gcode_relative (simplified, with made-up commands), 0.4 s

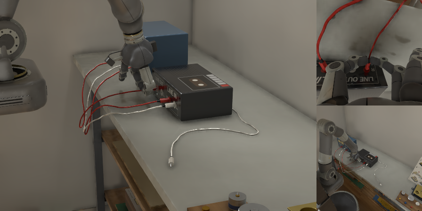R 483 51 31, 20 11 -97, -7 99 10, 2, tips 0 -15 158, 30 120 161, 0 11 161, -30 124 157. Base. Camera -21 -1443 571, 32 88 -35, 94 -35 -1

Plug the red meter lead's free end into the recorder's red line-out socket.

G91 G1 X0.0 Y0.0 Z0.0 A0.0 B0.0 C0.0 S0.0
M100 (thumb) 0.0 3.2 -3.4
M100 (index) 0.0 -10.5 8.8
M100 (middle) 0.0 -8.8 -7.0
M100 (ring) 0.0 -7.3 6.3
